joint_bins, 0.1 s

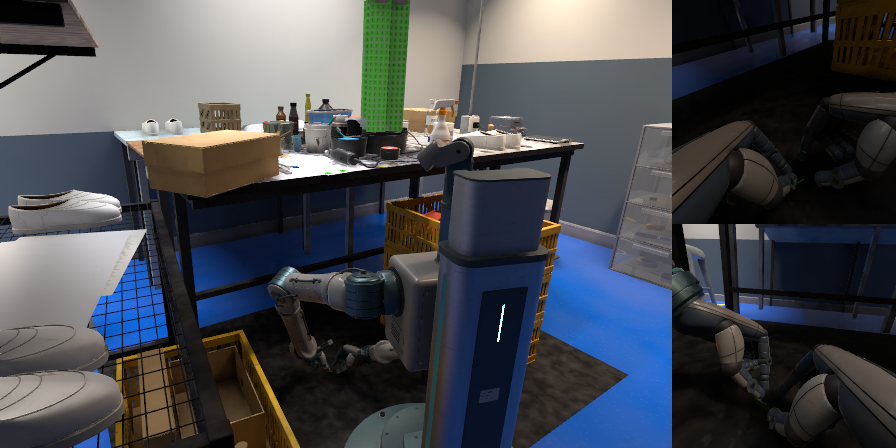R joints 19 0 130 52 -142 -7 23, 514 158 43, 5 62 -78, 96 19 21, 5, tips 15 30 122, 16 65 122, 6 36 87, -8 31 78, -18 32 70. L joints 78 36 31 76 -80 20 34, 517 197 40, -9 -44 -89, -100 6 7, 0, tips 17 -43 122, 17 -55 120, 6 -35 81, -8 -30 71, -17 -31 63. Torso joints 239. Camera -800 504 1083, 92 -23 -32, -24 -97 1

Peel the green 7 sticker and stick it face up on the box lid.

130 126 126 123 128 132 127 15 128 128 128 128 128 128 128 128 128 128 128 128 128 128 128 128 128 128 128 128 128 128 0 128 128 128 128 128 128 128 128 128 128 128 128 128 128 128 128
